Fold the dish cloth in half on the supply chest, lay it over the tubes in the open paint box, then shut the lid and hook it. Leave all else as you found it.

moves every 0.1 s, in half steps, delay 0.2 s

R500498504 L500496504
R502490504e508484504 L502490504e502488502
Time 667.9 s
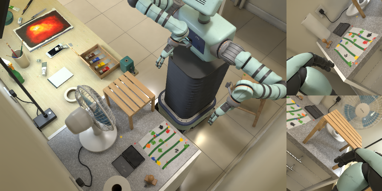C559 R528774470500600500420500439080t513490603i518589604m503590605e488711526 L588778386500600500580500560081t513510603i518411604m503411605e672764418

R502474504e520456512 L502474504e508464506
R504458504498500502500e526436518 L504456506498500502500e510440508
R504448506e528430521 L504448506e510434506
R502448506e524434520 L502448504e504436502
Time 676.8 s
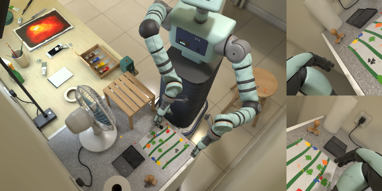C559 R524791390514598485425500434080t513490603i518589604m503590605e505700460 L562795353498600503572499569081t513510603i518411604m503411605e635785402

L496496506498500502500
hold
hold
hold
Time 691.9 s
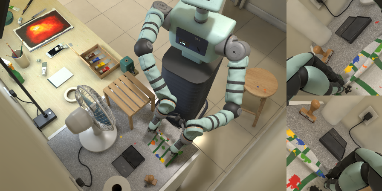C559 R509805379499600499425498434000t512531605i518539605m502539605e497725454 L534804351499600500576501565000t510467605i518463604m503460605e612787401

R478464484 L478468484500500498500
R486476492 L486478492
L494488500500500500500
hold
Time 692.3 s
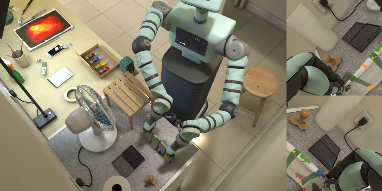C559 R504796374500600500425500434000t512531605i518539605m502539605e495723455 L529796346501600500576499565000t510467605i518463604m503460605e604779396

R500496504
hold
hold
hold
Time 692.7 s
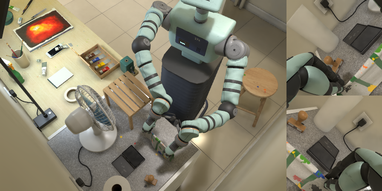C559 R503795374499600500425499434000t512531605i518539605m502539605e495723455 L528795345501600500576499565000t510467605i518463604m503460605e603778396

R516514516 L516512516
R531528531e510500496 L531526531
R541530539e512494498 L541530537
R545528543e516496494 L545528541
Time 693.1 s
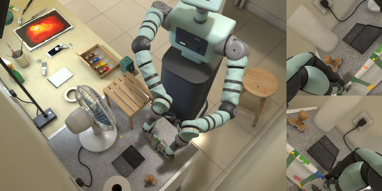C559 R504796375500600500425499434000t512531605i518539605m502539605e495723455 L529796346501600500576499565000t510467605i518463604m503460605e605780397

R545528543 L545528543
R543526541 L543528541
R541532539 L541532539
R539538537 L539536537
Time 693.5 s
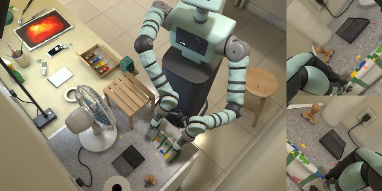C559 R514804383499600499425499434000t512531605i518539605m502539605e499721455 L539804355500600500576500565000t510467605i518463604m503460605e616788402

R533542533 L533540531
R526540526 L528542527e527526533
R520534520 L520534520
R512524514 L512522512
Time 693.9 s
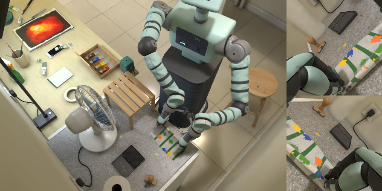C559 R523812391499600499425499434000t512531605i518539605m502539605e503723453 L547812362500600500576500565000t510467605i518463604m503460605e627794408

R506512508 L504512508
L500502504
hold
hold
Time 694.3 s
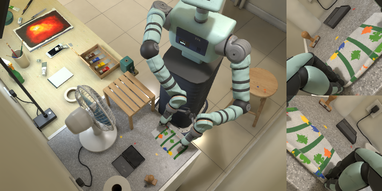C559 R526818394499600499425499434000t512531605i518539605m502539605e505727452 L551818365500600500576500565000t510467605i518463604m503460605e630797412

Rt504525489i498485492m502494497 Lt505474488i498513493m501507496
Rt502510495i500499498m501504499 Lt504490495i500499499m501495499
Rt501493500i500516502m501518501 Lt503509499i500482502m500483500
Rt501486500i500520501m500522501 Lt503516500i500478502m501480501
Rt501483501i499520500m501519501 Lt503519500i499479501m502482500
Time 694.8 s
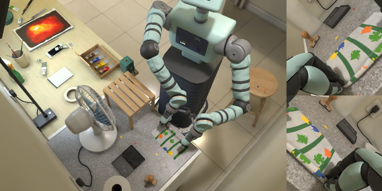C559 R526818394499600500425499434000t512531604i518540605m503540605e505727452 L551818365501600500576499565000t510467605i518462604m502459605e630797412

Rt501489501 Lt501513501i500486500m501490500
Rt500496500i500505500m500503500 Lt500505500i500494500m501497500
Li500498500
Lt500499500
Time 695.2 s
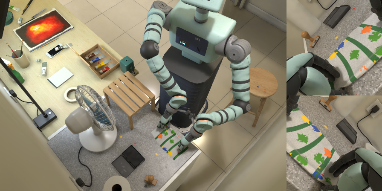C559 R526818394499600500425499434031t513517605i517560605m504561605e505727452 L551818365501600500576499565031t513483604i517440605m504438605e630797412

Li500501500
R500492504 L500492504
R500482504 L500482504
R498474502 L500474502
R498468502 L500468502
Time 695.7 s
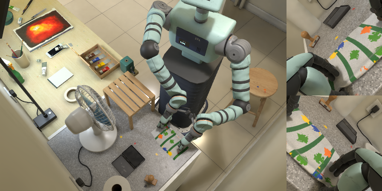C559 R526818394499600500425499434032t513517604i518562606m503562606e505727452 L551818365501600500576499565032t513483605i518438605m504438606e630797412

R500472504 L500472502
L500484502
R500496502
hold
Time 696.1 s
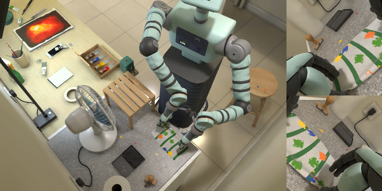C559 R526813394499600499425499434032t513517604i518562606m503562606e504722453 L551813365501600500576499565032t513483605i518438605m504438606e630795410

hold
R502512506 L500514504498500502500
R506528508498500502500 L502528506498500504500
R504528506 L502526504498500502500
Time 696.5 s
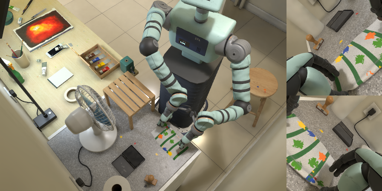C559 R526812394499600500425499434032t513517604i518562606m503562606e504722453 L551812365501600500576499565032t513483605i518438605m504438606e630795410

R502520504498500502500 L500520502
R500510504 L498510504
L498500504
hold
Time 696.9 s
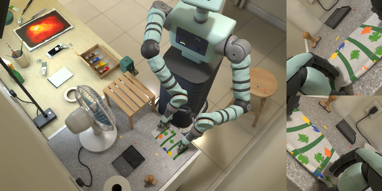C559 R527818394498600499425498434032t513517604i518562606m503562606e506727452 L551819365499600499576501565032t513483605i518438605m504438606e631798413

hold
R500498502t500505500i500494500m500494500 Lt500495500i500506500m500506500
L500498502
Rt500505500i500494500m500494500 Lt500495500i500506500m500506500
Rt500504500i500494500m500494500 Lt500495500i500506500m500506500
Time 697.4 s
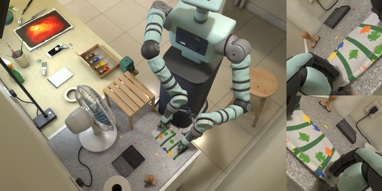C559 R527819394498600498425497434031t513518604i518561606m503561606e506727452 L551819365499600499576501565031t513482605i518439606m504439606e631798413

Rt500504500i500494500m500494500 Lt500496500i500506500m500506500
Rt500504500i500494500m500494500 Lt500496500i500506500m500506500
Rt500504500i500493499m500494499 Lt500495500i500506500m499506500
Rt500504500i500493500m500494500 Lt499495500i500506500m499506500
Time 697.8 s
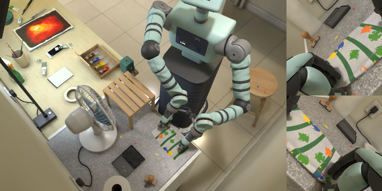C559 R527819394498600498425497434017t513523604i518553606m503553606e506727452 L551819365499600499576501565016t513476605i518447606m504447606e631798413

Rt500504500i500494500m500494500 Lt499495500i500507500m500506500
Rt500505500i500495500m500495500 Lt500495500i500507499m500506499
Rt500505500i500493498m500494499 Lt500495500i500507498m500507499
Rt500505500i500494498m500494499 Lt500494500i500506498m500506499
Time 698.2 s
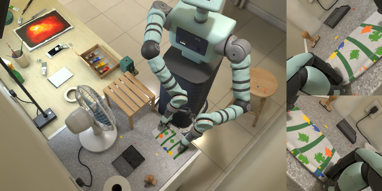C559 R527819394498600498425497434006t513528604i518546606m503546606e506727452 L551819365499600499576501565005t513471605i518454606m503454606e631798413

Rt500505500m500495500 Lt500494500
Rt500507500 Lt500493500
R498488502t500505499i499500500m501499500 L498488502t501486495i499507497m501505497
R496480500t501515495i499493497m501495497 L496480500t503476490i498514494m501509496
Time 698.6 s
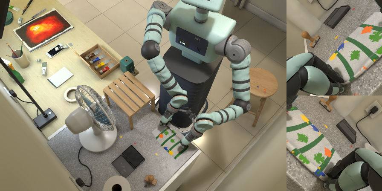C559 R527819394498600498425497434000t513530605i518541605m503540606e506727452 L551819365499600499576501565000t512469606i518458605m503460606e631798413

R492474498t503525489i498485493m501491495 L494474498t504467484i497520490m501512494
R490472496t504531484i497481490m501488493 L490470496
R490472494t504530485 L490470494
R490476494 L490474494
